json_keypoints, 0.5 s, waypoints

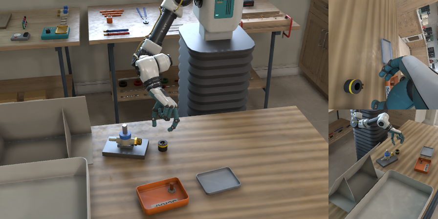R 529 -354 108, 39 -27 -88, 57 82 0, 49, tips 15 15 124, 24 79 125, 6 79 125, -10 40 66, -21 39 60. Base. Camera 1709 -544 945, -83 14 -54, 17 99 0
{"arm": {"points": [482.4, -321.1, 214.0, 509.4, -382.1, 108.4, 549.2, -325.3, 108.5], "thumb": [14.6, 14.7, 124.4], "index": [23.9, 78.7, 125.1], "middle": [6.2, 79.3, 125.2], "ring": [-9.8, 40.1, 65.7], "little": [-21.5, 39.1, 59.7]}, "base": [0.0, 0.0, 0.000]}

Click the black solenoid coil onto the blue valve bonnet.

{"arm": {"points": [481.2, -320.5, 172.7, 508.9, -381.0, 67.0, 547.6, -323.6, 67.0], "thumb": [14.5, 14.1, 124.5], "index": [23.1, 78.9, 125.0], "middle": [6.3, 79.6, 125.6], "ring": [-9.9, 40.1, 65.7], "little": [-20.9, 39.1, 59.0]}, "base": [0.1, -0.1, 0.000]}
